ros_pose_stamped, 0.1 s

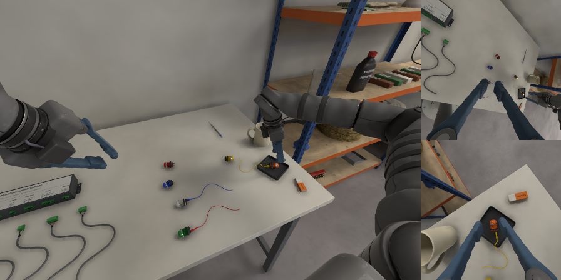R 462 -536 80, -12 -32 -94, -88 47 -5, 41. L 472 27 302, 40 -38 -83, 14 -87 46, 16. Camera 97 -40 589, 70 -36 -62, -46 -89 0
right_pose: {position: {x: 0.4615, y: -0.5362, z: 0.0799}, orientation: {x: 0.505, y: -0.846, z: 0.107, w: 0.134}}
right_gripper: {position: 0.0405}
left_pose: {position: {x: 0.4718, y: 0.0273, z: 0.3023}, orientation: {x: 0.951, y: 0.118, z: 0.184, w: 0.220}}
left_gripper: {position: 0.0160}

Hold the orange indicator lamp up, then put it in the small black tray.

right_pose: {position: {x: 0.4457, y: -0.5779, z: 0.1270}, orientation: {x: 0.518, y: -0.842, z: 0.138, w: 0.053}}
left_pose: {position: {x: 0.4717, y: 0.0269, z: 0.3022}, orientation: {x: 0.951, y: 0.118, z: 0.185, w: 0.220}}
